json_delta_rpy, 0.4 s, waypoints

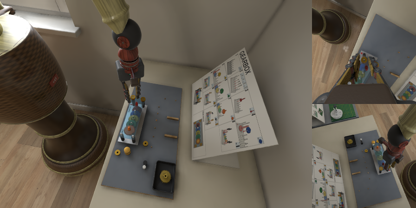R 558 -29 96, -1 0 -100, 92 40 -1, 28. Base. Camera 661 -419 606, 0 57 -82, 99 8 6

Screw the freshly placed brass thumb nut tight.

{"arm": {"position": {"x": 0.0, "y": 0.2, "z": 0.0}, "rotation": {"roll": 0.3, "pitch": -0.2, "yaw": 30.6}, "grip": 0.13}, "base": {"forward": -0.1, "left": -0.1, "turn_left": 0.0}}
